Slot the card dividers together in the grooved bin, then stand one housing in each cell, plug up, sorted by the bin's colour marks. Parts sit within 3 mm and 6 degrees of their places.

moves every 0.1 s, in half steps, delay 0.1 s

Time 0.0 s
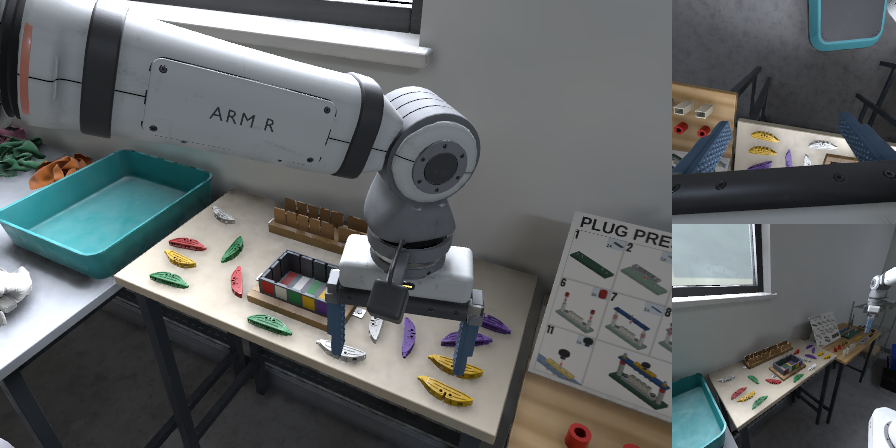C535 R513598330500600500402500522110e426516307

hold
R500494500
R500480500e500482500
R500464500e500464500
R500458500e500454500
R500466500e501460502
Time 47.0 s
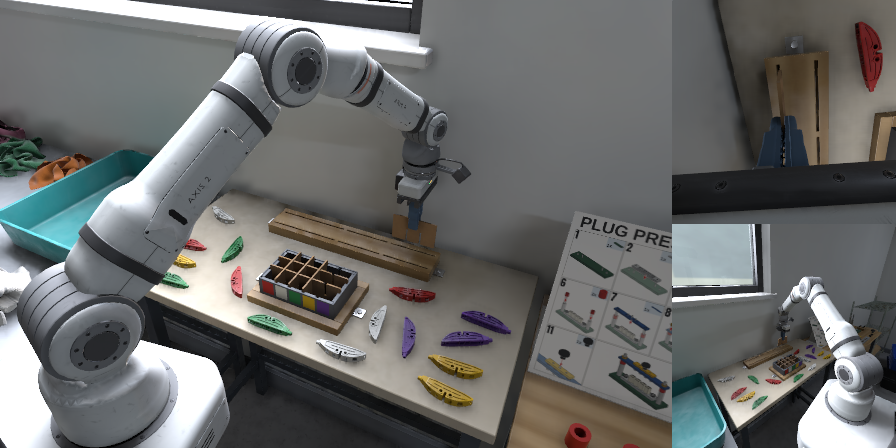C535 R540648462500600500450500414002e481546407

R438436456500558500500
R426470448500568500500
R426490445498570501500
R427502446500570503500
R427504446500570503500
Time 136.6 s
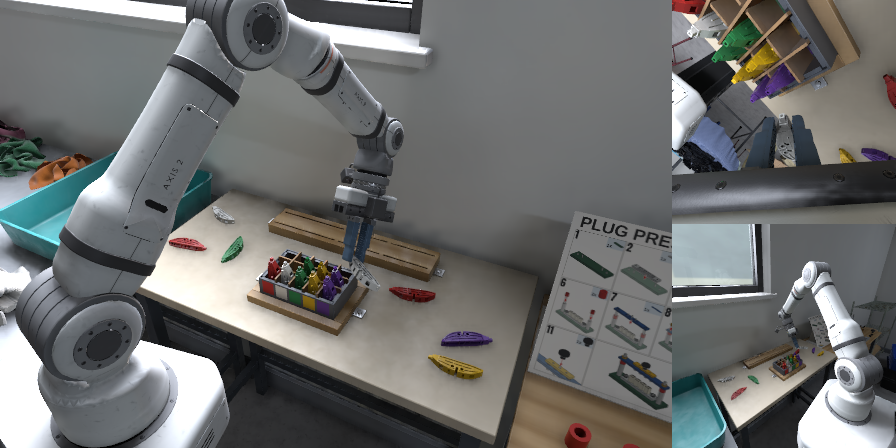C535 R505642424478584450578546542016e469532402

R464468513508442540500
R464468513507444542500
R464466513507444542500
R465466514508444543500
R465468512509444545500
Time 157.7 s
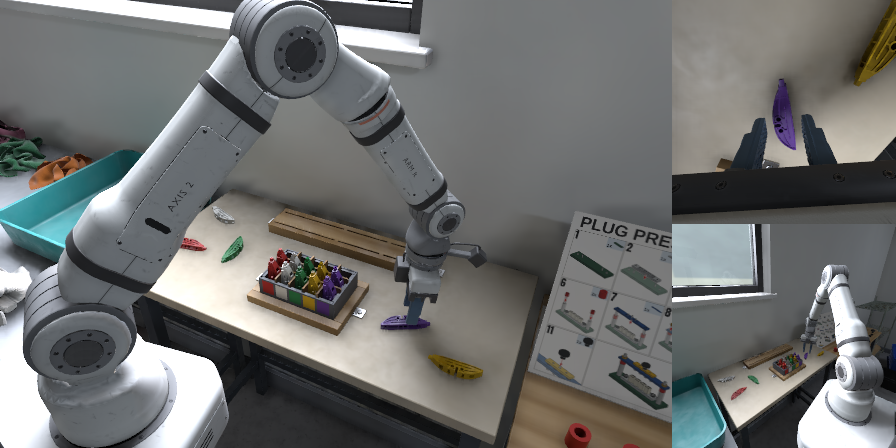C535 R534663410486599504493503400035e486535383

R534494494504524539500
R517506496502514524500
R504508499502506511500
hold
hold
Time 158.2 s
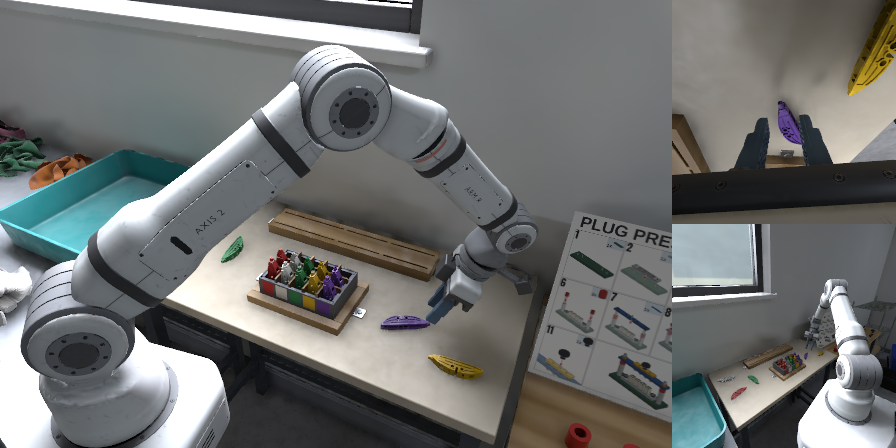C535 R542662409459591511474500403030e499548380

hold
R491518502498502501500
R483536504
R481542506
R485534505
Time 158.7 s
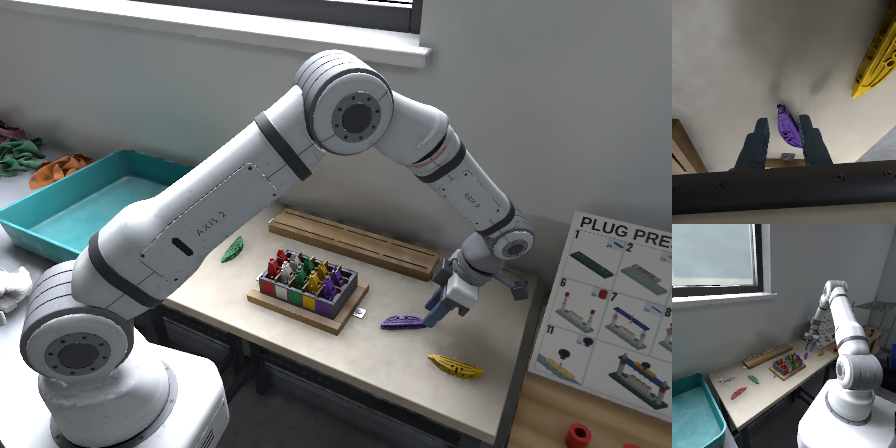C535 R541665410459590511473500404030e500550381

R490520501
hold
hold
R500498500500500500484
hold
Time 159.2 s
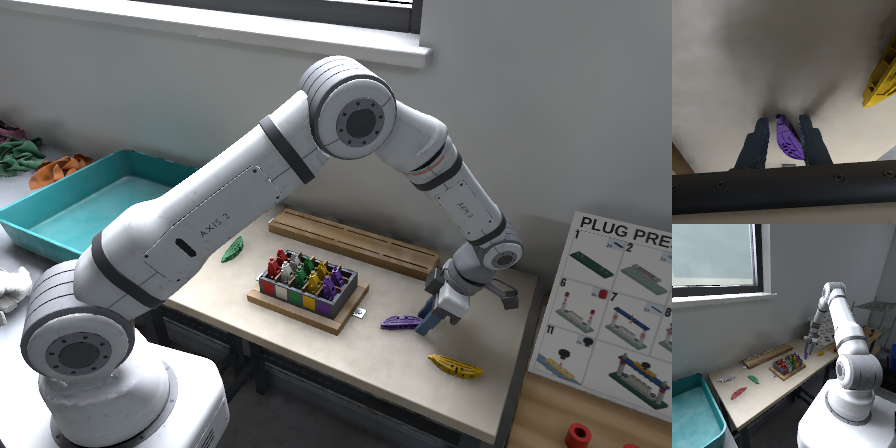C535 R538671410459590511473500404030e501551381

hold
hold
hold
hold
R498474501497502500493
R493448504492508499500
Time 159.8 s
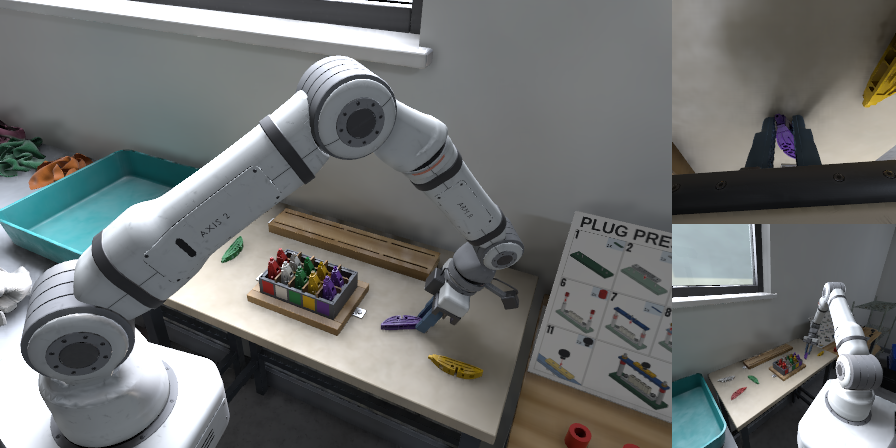C535 R538671410459590511473500404017e501551382

R482434510477520498500
R472434514463532500500
R463444519455542499500
R462454520452546496500
R460460518451546492500
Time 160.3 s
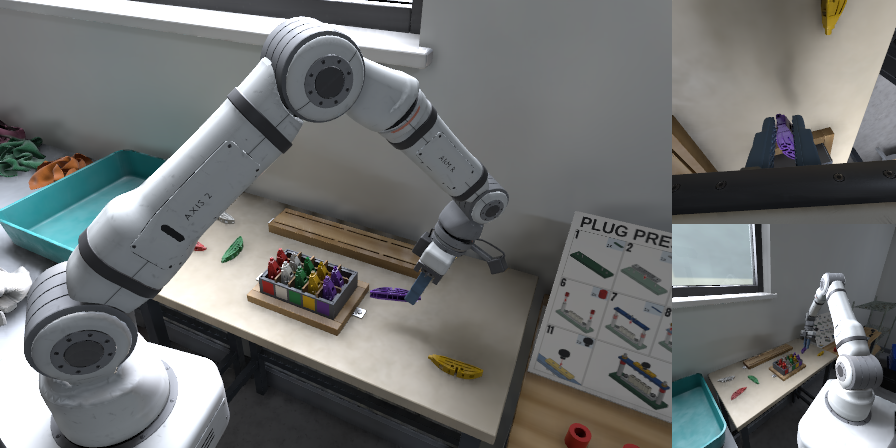C535 R532655413461592496450475417016e491541385

R462462520451546489500
R462462520451548486500
R462462520452548484500
R462460520452546481500
R460460521450546479500
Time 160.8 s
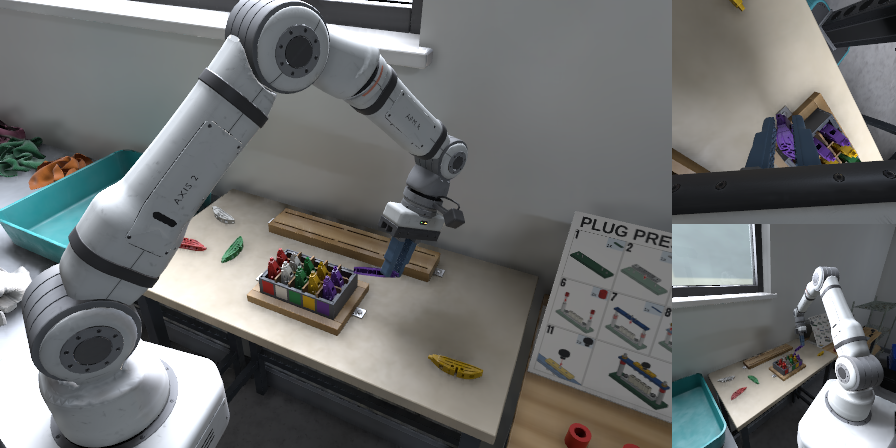C535 R522645418466590471419457460016e481536392

R460460521452546475500
R460460521454544474500
R459458520454542471500
R460458518454542468500
R462460520454540465500
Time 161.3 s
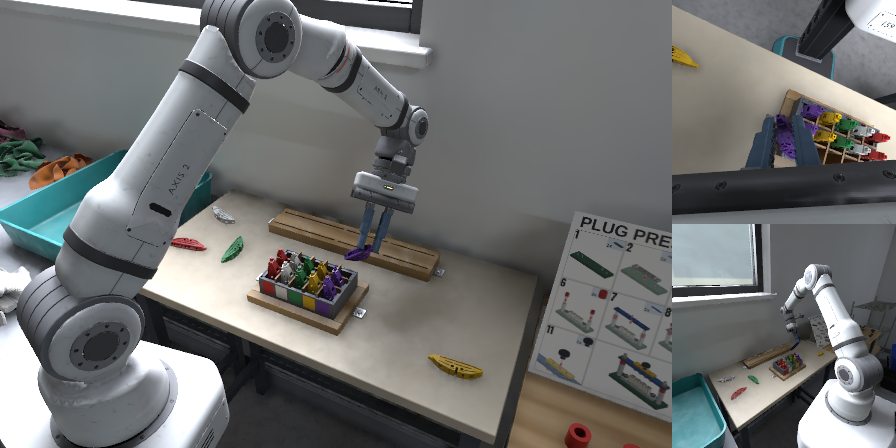C535 R511635423472580447404473511016e473534401

R462460520456540464500
R463466521457536463500
R464476520459532464500
R469502516458526470500
R475526511461520476500
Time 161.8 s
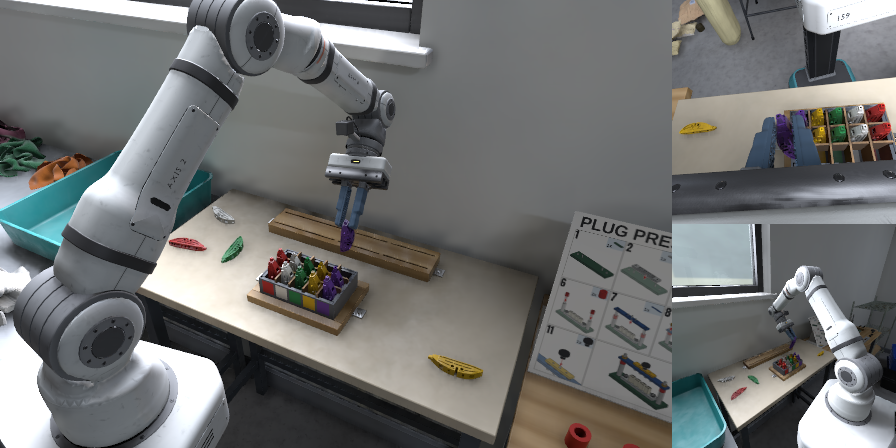C535 R502626429476565428411516543016e467536409

R487542506470510486500
R493542501482504497500
R499526498
R499510498
hold
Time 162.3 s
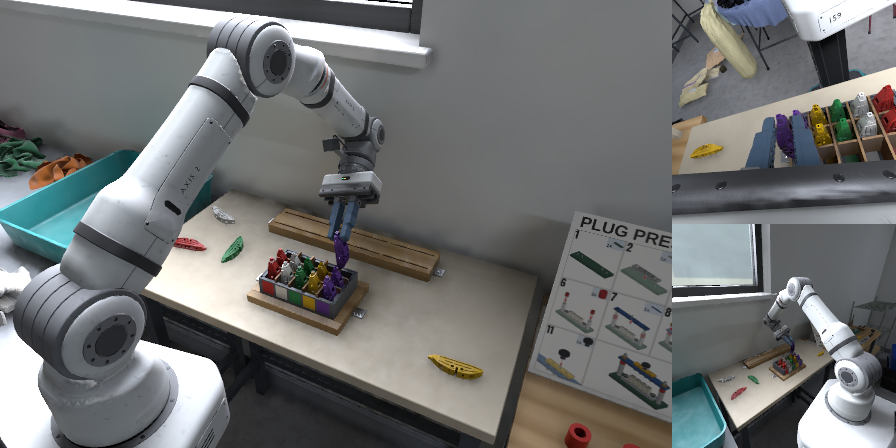C535 R499634430476552418416531545016e469547418

hold
R503514503498500504500
R504526505495500510500
R507536508489500512500
R506540510485500510500
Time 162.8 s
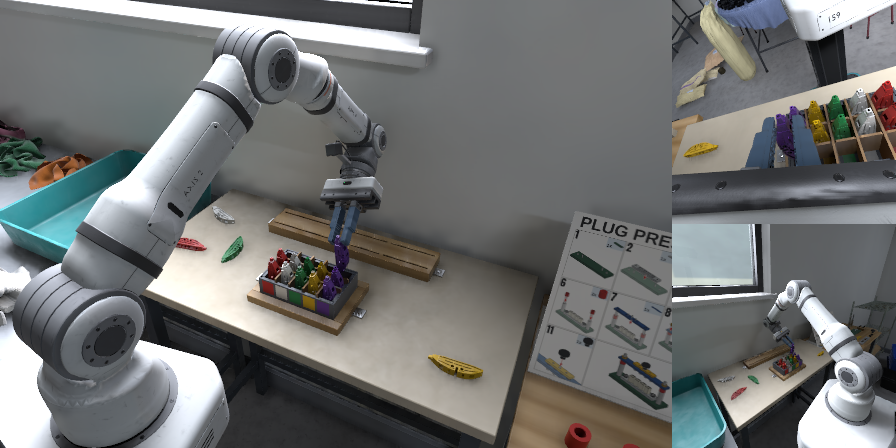C535 R500638430474549417415529544016e471550420

R505544509488500508500
R504544507491500505500
R501538502
R500534500
R500524500
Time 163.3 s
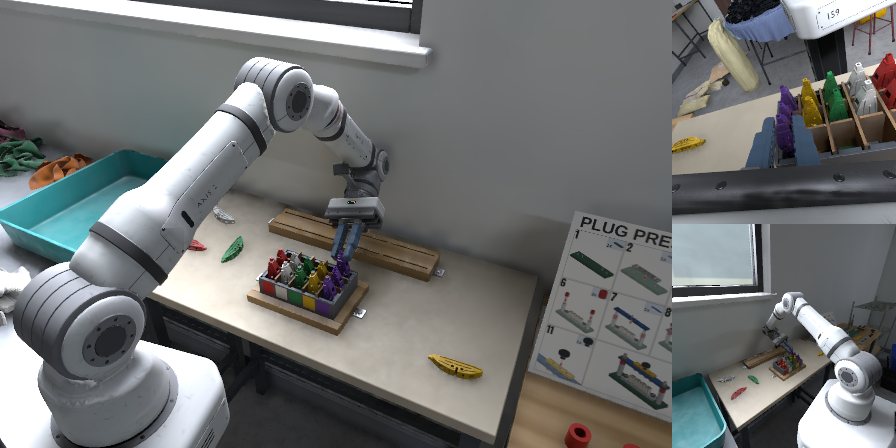C535 R500649432471540413414528542016e475563426

R500518500
hold
hold
hold
R502500499500500500510
R500500500500500500504
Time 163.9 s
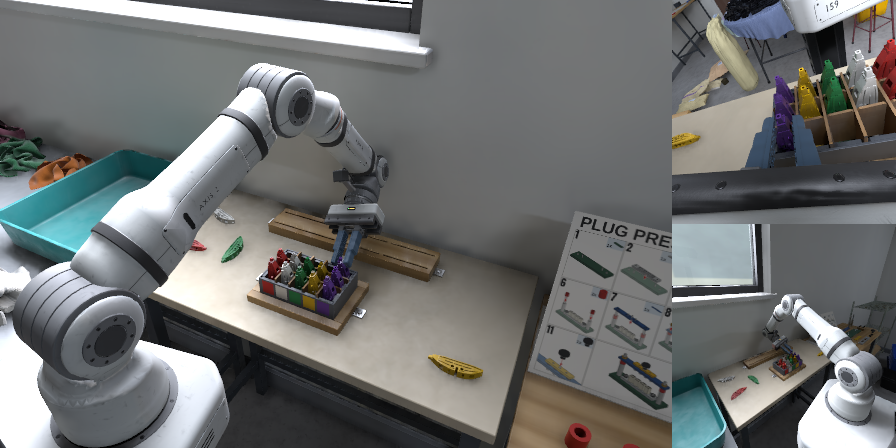C535 R500652432471541413414528542016e476566427

hold
hold
hold
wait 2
R501474502506500498500
R502446506512500495500
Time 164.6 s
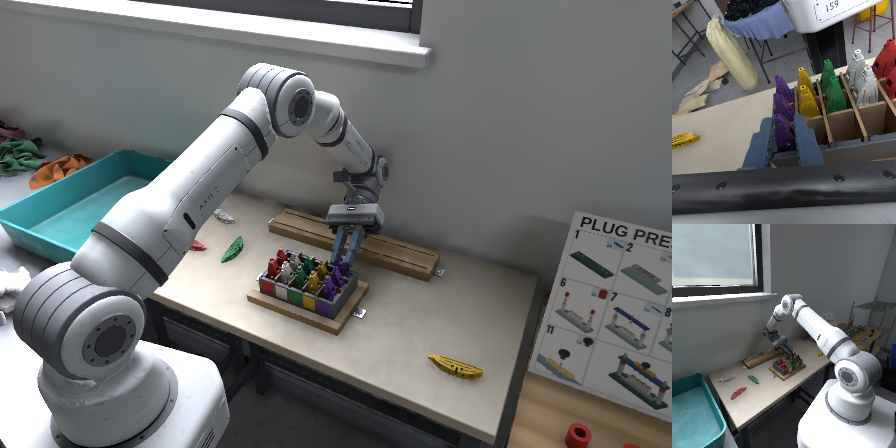C535 R500652432471541413414528542020e476566427

R507412508521500490500
R512398505526502481500
R523408490527510464500
R532438473525518449510
R540480458521524442500
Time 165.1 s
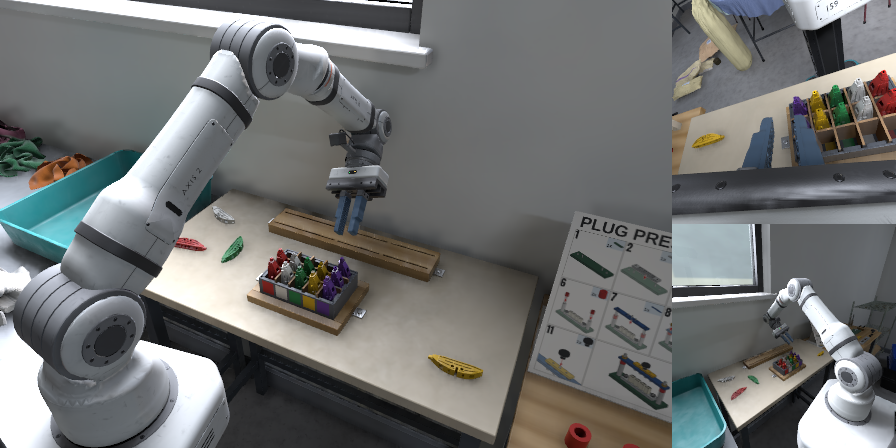C535 R503634433476557421417530547020e470545416

R542516448517528437500
R541536444516532439500
R543540442517534440500
R544540444519536442500
R544542444520536443500
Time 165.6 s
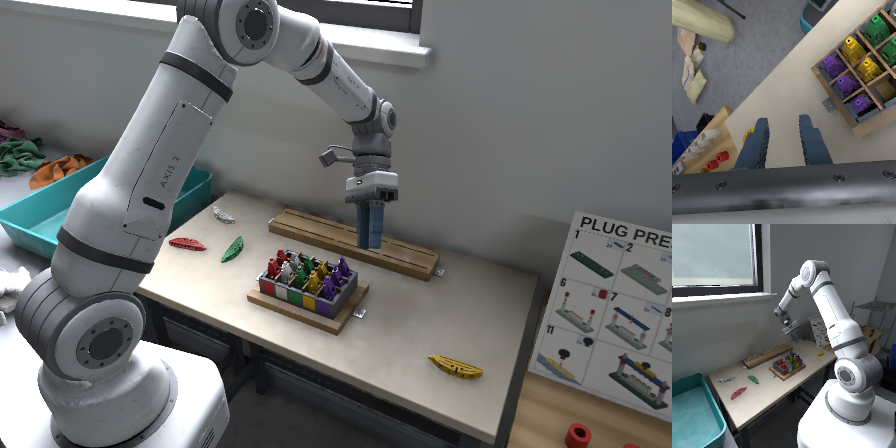C535 R514635420497579439460555573030e466530402

R542540445524538445500
R541538444527538445500
R543538442529540448500
R544538444531540450500
R545540445532540451500
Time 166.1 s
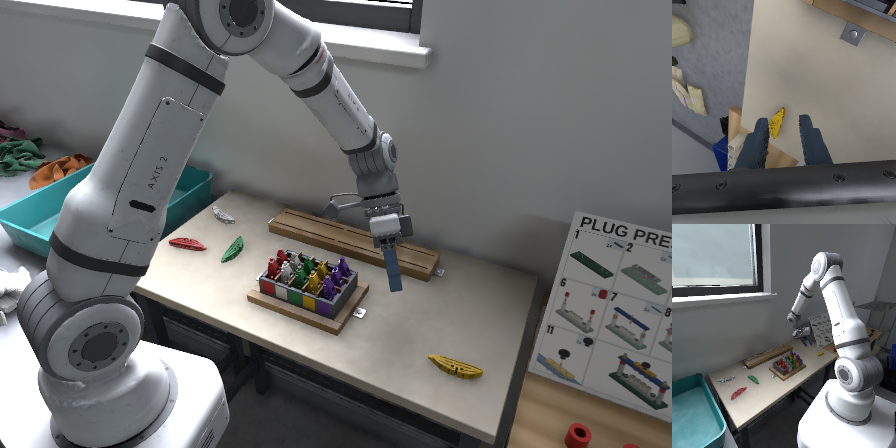C535 R526645405519587455514543589030e467525391

R542540448532538454500
R538544452531532463500
R533548458526526469500
R523548472520518480500
R515544484512510490500
